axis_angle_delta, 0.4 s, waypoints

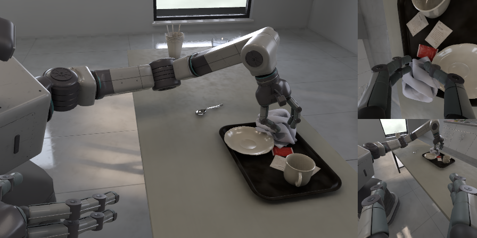R 629 -89 291, -19 89 -42, 97 23 4, 126, tips 0 -75 146, 12 74 147, -12 74 147. L 737 570 93, 39 20 -90, -70 -57 -43, 25, tips 0 22 145, 12 -20 146, -12 -20 146. Camera 923 -252 592, -47 71 -53, 82 57 2

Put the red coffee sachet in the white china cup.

right position: 0.0 0.0 0.0; rotation: 0.72 -0.68 -0.13 0.1
left position: 0.7 -0.1 -1.5; rotation: -0.72 0.63 0.30 6.0; gripper: 1.9; thumb: 0.0 -0.5 -0.1; index: 0.0 0.4 -0.1; middle: 0.0 0.4 -0.1
